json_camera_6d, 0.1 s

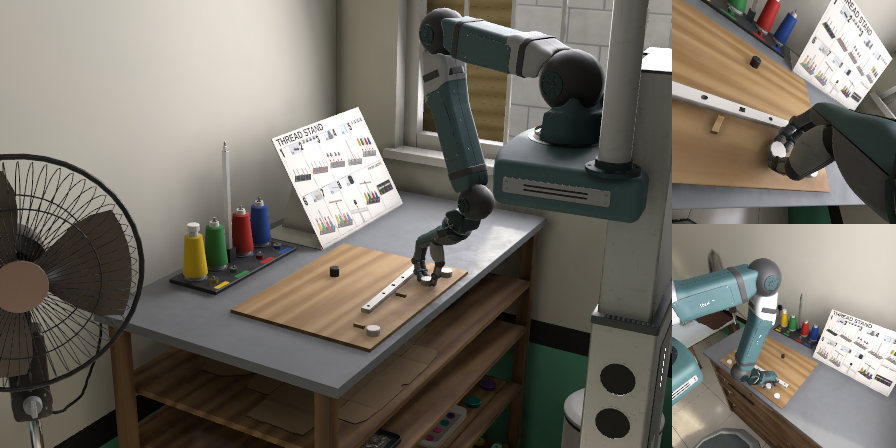R 207 121 2085, -4 95 31, -55 -28 78, 19, tips 15 31 124, 24 66 125, 6 63 125. Base. Camera 846, 0 -94 -34
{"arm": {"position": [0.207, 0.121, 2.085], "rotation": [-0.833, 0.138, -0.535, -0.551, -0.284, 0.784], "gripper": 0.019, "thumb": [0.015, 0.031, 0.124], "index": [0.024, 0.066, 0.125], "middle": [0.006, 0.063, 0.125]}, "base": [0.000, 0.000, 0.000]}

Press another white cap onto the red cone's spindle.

{"arm": {"position": [0.206, 0.115, 2.084], "rotation": [-0.833, 0.138, -0.535, -0.551, -0.284, 0.785], "gripper": 0.004, "thumb": [0.017, 0.047, 0.119], "index": [0.023, 0.056, 0.122], "middle": [0.006, 0.056, 0.122]}, "base": [0.000, 0.000, 0.000]}
